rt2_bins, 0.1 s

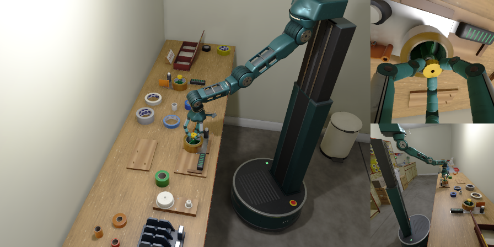R 619 61 104, 18 19 -97, 65 71 26, 26, tips 0 -22 152, 19 11 152, -18 10 151. Base. Camera 1043 1261 1290, -23 -72 -66, -96 29 1

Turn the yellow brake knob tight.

0 128 128 128 128 128 86 236 128 128 128 128 128 128 128 128 128 128 128 128
